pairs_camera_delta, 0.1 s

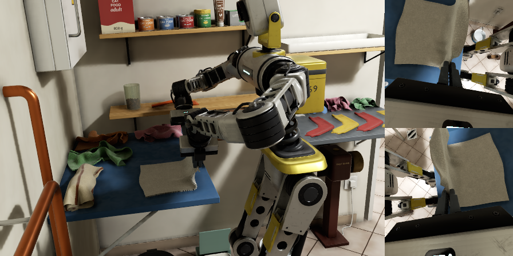R -13 51 1417, 14 96 -25, -98 9 -18, 6. L 16 112 1232, -3 63 77, 99 -7 9, 4. Base. Camera 588, -5 -95 -31

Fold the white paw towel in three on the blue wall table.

R: position x=+1 y=+2 z=+4 rotation rx=-0.1 ry=+0.1 rz=-0.4 grip=+1 | L: position x=+2 y=+1 z=+2 rotation rx=+0.4 ry=-0.5 rz=-0.4 grip=-2
